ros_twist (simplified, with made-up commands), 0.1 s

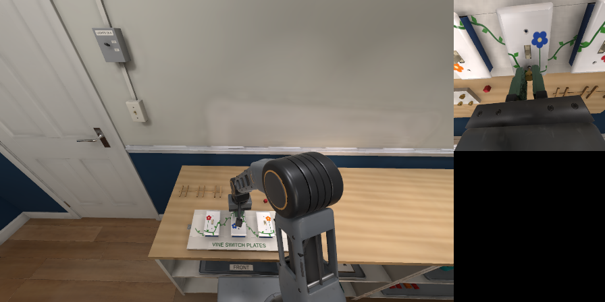R 415 115 86, 0 0 -100, -9 100 0, 14. Base. Camera 28 167 730, 80 0 -60, 1 -100 0

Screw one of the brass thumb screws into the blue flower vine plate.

twist: {linear: {x: 0.001, y: 0.000, z: -0.021}, angular: {x: 0.00, y: 0.00, z: 0.00}}
gripper: {position: 0.000}
cmd_vel: {linear: {x: 0.000, y: 0.000}, angular: {z: 0.00}}
